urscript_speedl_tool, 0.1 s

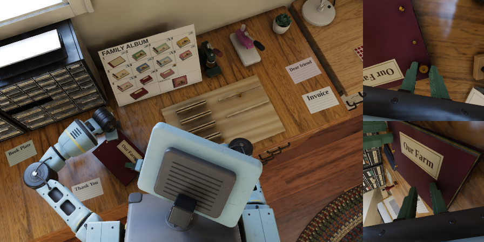R -222 1384 268, -76 61 22, 59 79 -17, 25. L -302 1392 417, 0 100 1, -25 -1 97, 23. Base. Camera 1435, 0 95 32, 100 0 0

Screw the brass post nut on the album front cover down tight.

speedl(in_tool([0.000, 0.000, 0.000, 0.00, 0.00, 0.00]), a=5) # right
rq_move(195) # right
speedl(in_tool([0.000, -0.001, 0.005, -0.02, -0.01, 1.27]), a=5) # left
rq_move(254) # left
set_base([0.000, 0.000, 0.00])
